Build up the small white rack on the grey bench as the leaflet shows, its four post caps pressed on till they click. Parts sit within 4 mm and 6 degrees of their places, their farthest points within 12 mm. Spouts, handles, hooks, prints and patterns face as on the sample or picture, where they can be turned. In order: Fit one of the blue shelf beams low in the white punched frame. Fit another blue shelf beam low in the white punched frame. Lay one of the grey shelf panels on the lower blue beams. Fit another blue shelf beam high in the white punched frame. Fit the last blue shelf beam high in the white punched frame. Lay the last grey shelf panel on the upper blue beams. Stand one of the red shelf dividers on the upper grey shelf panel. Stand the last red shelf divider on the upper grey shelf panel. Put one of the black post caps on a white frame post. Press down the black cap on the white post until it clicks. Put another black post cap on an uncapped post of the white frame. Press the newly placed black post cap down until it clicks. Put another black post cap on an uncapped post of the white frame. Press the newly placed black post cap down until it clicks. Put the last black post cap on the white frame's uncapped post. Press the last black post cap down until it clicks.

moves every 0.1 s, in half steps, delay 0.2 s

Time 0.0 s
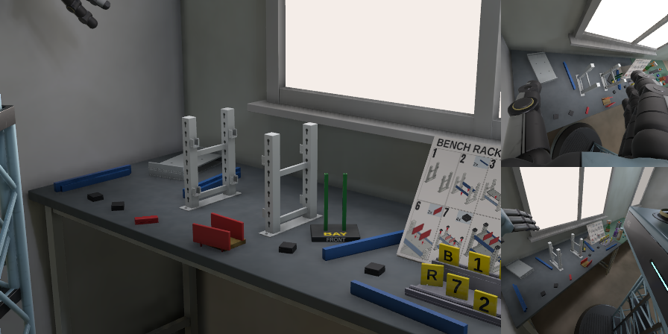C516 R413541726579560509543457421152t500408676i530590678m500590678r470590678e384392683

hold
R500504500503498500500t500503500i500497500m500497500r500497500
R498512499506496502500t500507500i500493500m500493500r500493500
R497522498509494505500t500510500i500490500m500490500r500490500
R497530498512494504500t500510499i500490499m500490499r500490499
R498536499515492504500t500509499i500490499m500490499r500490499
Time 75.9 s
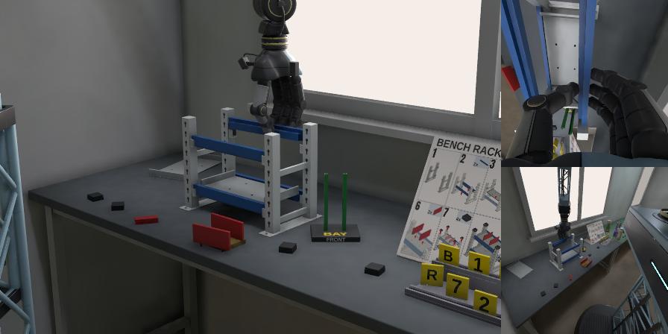C516 R517606689500600500567500574014t500479675i530516677m500516678r470516678e461437669

hold
R502504501501502498500
R502506501
R502508501501504498500
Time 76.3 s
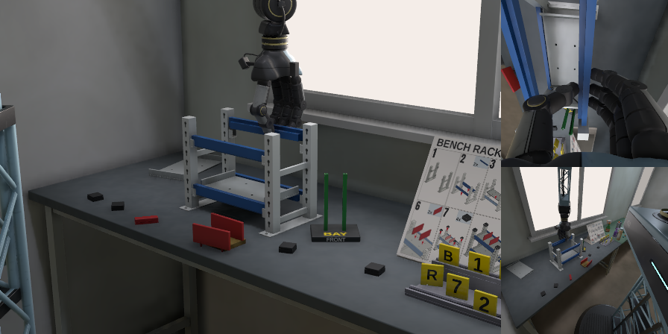C516 R517606689500600500567500574014t500479675i530516677m500516678r470516678e461437669

R500508500503504500500
R500512500
R500516500
R500520500
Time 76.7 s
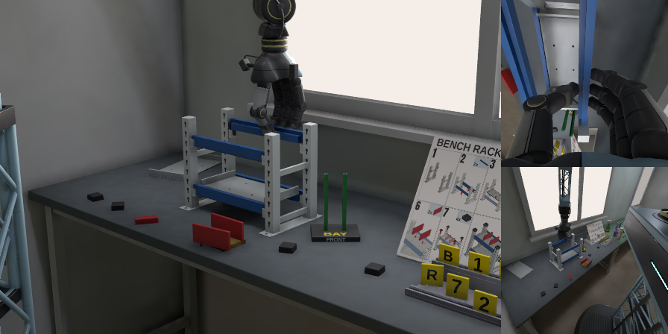C516 R517607690501600502569499572014t500479675i530516677m500516678r470516678e462438668

R500520500
R500518500
R500514500
R500510500
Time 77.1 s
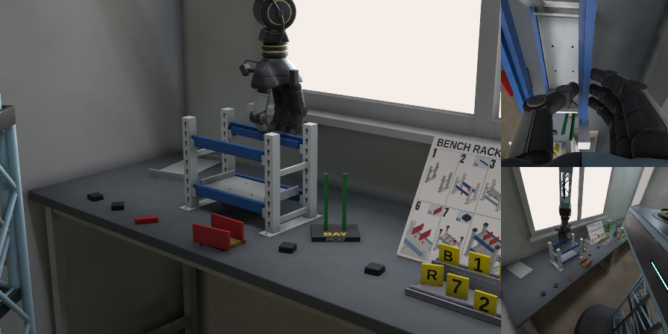C516 R517610689500600502569498572014t500479675i530516677m500516678r470516678e464441668

hold
hold
Rt500512496i500494498m500494498r500493498
Rt500501500i500499500m500499500r500499500
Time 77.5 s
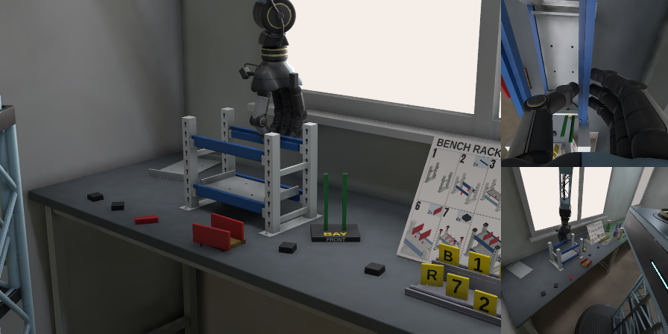C516 R517612689501600502569498572014t500479675i530516677m500516678r470516678e464442668

Rt500499500i500501500m500501500r500501500
hold
Rt500500499i500501500m500501500r500501500
Ri500501500m500501500r500501500
Rt500496500i500506500m500506500r500505500
Rt500492500i500509500m500509500r500510500
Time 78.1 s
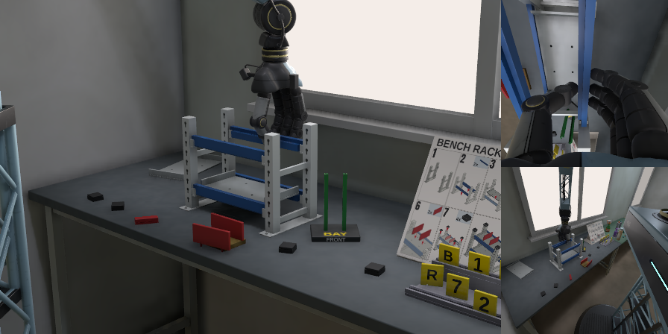C516 R517613689500600502569498572018t500476676i530518678m500518678r470518678e464442668

Rr500508500
Rt500497500m500504500r500504500
hold
Rt500501500
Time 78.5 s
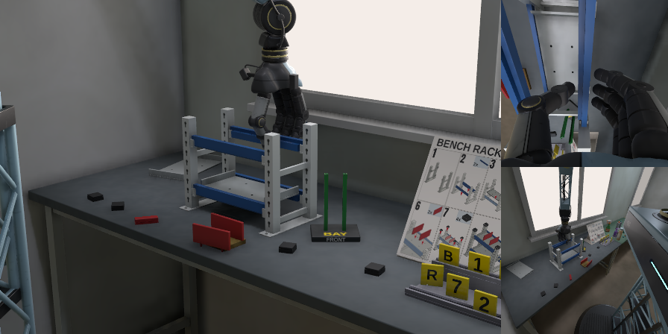C516 R517613689500600502569498572033t500470676i530526678m500526678r470526678e464442668

R500494500
R500486500t500501500
R500476500
R500464500
R500466500
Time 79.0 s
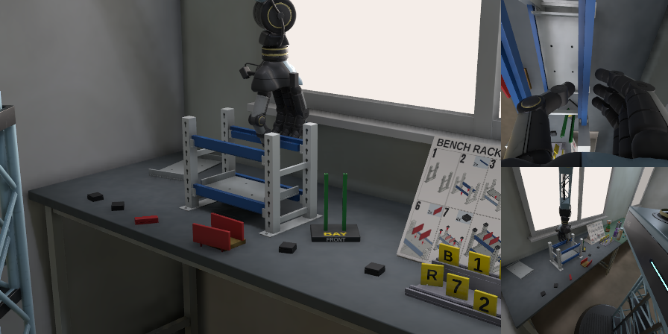C516 R517611689501600502569498572033t500470676i530527678m500526678r470527678e464441668

R500482500
hold
hold
R496484502498496499500t500503500i500497500m500497500r500496499
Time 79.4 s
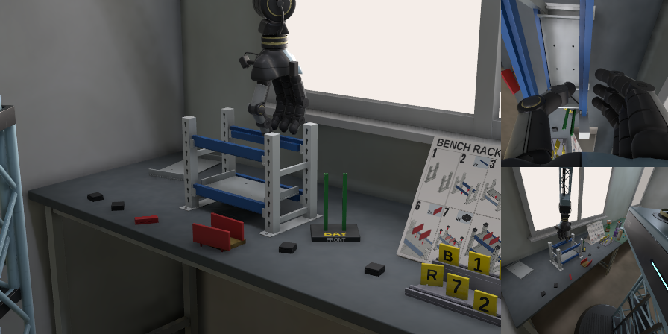C516 R517605689501600502569498572032t500471676i530527678m500526678r470527678e462436668

R491470505498490499500t500505500i500496500m500495500r500494499
R483464515500478500500i500496500r500495500
R473470522501464498500t500505500i500496500m500495500r500496500
R466472532502452494500t500505500i500496500m500495500r500496500
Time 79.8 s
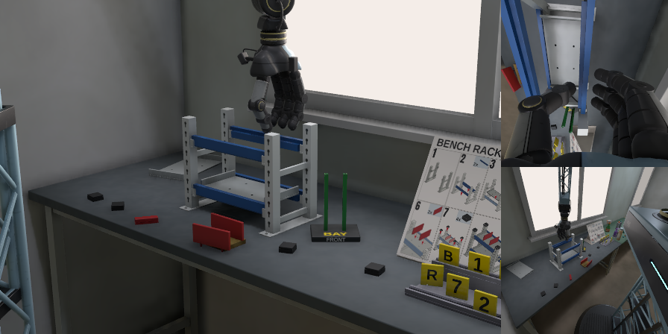C516 R517602690501600501567498574028t500473676i530525678m500524678r470524678e461433668

R458474535504444488500i500496500
R455474539509442479500t500503500i500499500m500499500
R455478536514442473500t500508497i500496499m500496499r500496499
R455480536517446465500t500500501i500501500m500499500r500501500
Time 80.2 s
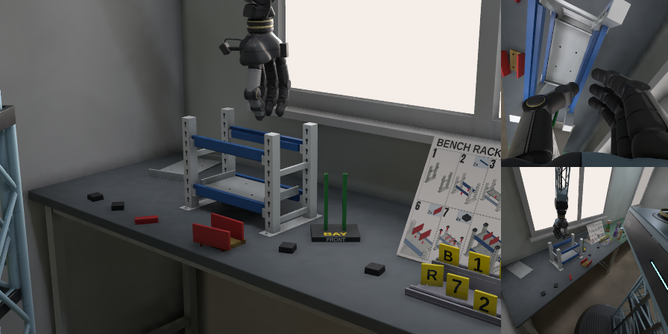C516 R510596696505600504538494592017t500478676i530520678m500518678r470519678e458425667

R458482535518448461500t500504499i500498500m500498500r500498500
R456484537517450458500t500498502i500500501m500501501r500501501
R458488538519452456500t500498500m500501500e490502513
R456492537515454454500e483518532
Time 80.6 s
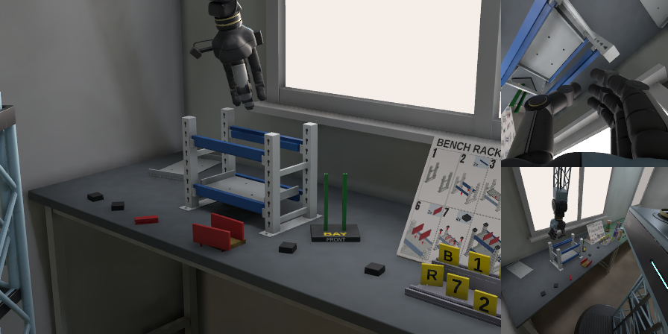C516 R501592704524595521494480598012t500482675i530519678m500517678r470517678e455417664

R456496537513454450500t500499500e469532557
R455502541509452452500
R454508543503454454500
R457514543495456458500
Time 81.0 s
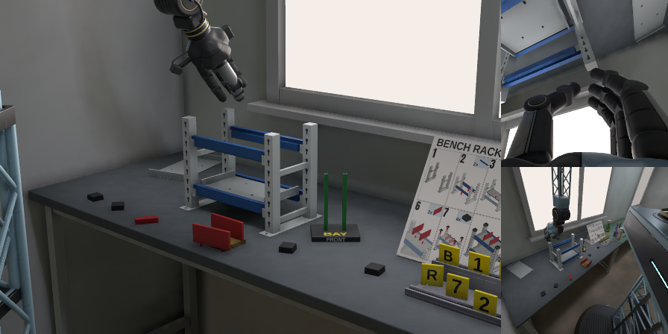C516 R492589713543579543453479586014t500480675i530518678m500517678r470518678e450420671

R459518544488458463500
R460522542482458468500
R458526541479458469500e433536557
R457530540476458472500e431536553
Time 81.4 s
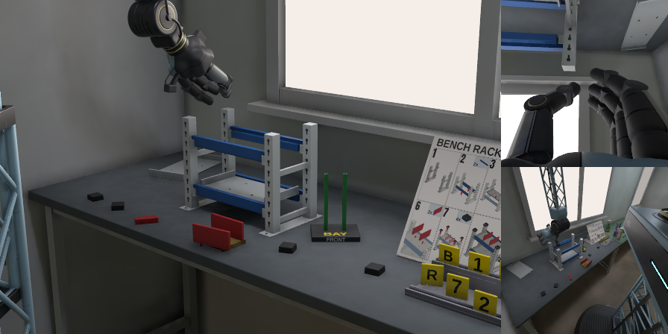C516 R482591723547567557423500564014t500480676i530518678m500518678r470518678e438430687

R457534540474460475500e425534551
R458538538467458480500
R459542537460456487500
R458544538453454492500
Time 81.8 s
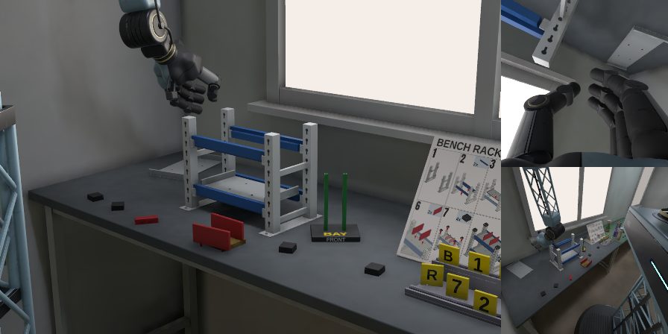C516 R473597732543568560410527534014t500480676i530518678m500518678r470518678e423437698

R458544538450454497500
R462542536449456501500
R466540532452456503500
R468538531455456506500
